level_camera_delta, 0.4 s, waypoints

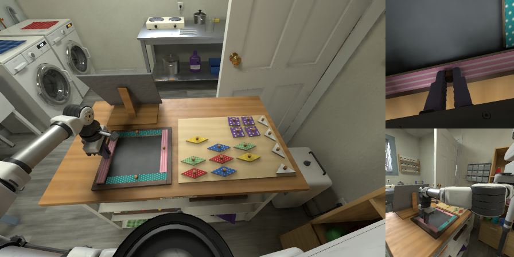R -361 570 374, 0 100 0, 8 0 -100, 11. Base. Camera 1433, 0 74 68, 100 0 0

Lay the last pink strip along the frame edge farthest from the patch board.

R500503499500500500489
